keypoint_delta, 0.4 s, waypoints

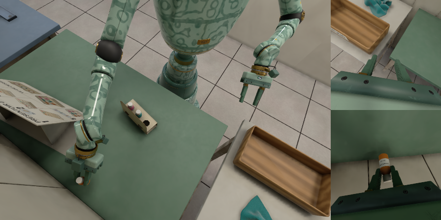R -244 680 48, -22 74 -64, 94 -1 -33, 26. L 420 630 372, -15 68 -71, -98 0 21, 50. Base. Camera 761, 7 89 44, 100 -8 0

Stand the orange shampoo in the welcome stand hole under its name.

R511405512509500498491500504 L500500500500500501500500501 B500500500
